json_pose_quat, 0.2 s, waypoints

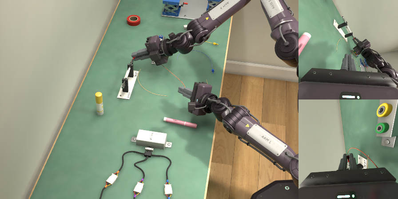R 384 -729 64, 63 -63 -44, -31 32 -90, 8. L 359 -450 80, 10 -96 -25, -40 -27 88, 0. Camera 1205 608 1305, -40 -61 -69, -83 55 0
{"right": {"position": [0.384, -0.729, 0.064], "rotation": [0.204, -0.323, 0.786, -0.487], "gripper": 0.008}, "left": {"position": [0.359, -0.450, 0.080], "rotation": [0.589, 0.781, -0.133, 0.163], "gripper": 0.000}}

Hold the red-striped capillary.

{"right": {"position": [0.387, -0.726, 0.064], "rotation": [0.206, -0.324, 0.785, -0.486], "gripper": 0.000}, "left": {"position": [0.359, -0.449, 0.080], "gripper": 0.003}}
